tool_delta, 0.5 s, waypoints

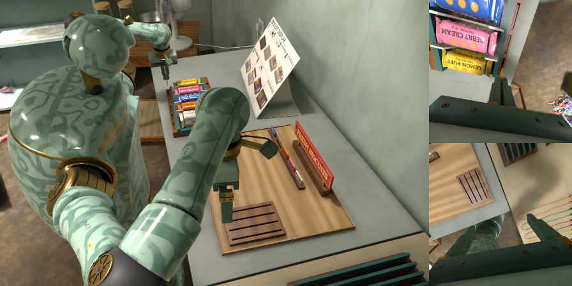R 1 524 437, 0 100 0, 8 0 -100, 110. L -235 718 1260, -2 99 17, -98 1 -20, 3. Base. Camera 838, -2 66 75, 100 3 0

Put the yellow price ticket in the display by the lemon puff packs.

R501500500 L509503543500500500498 B500500500
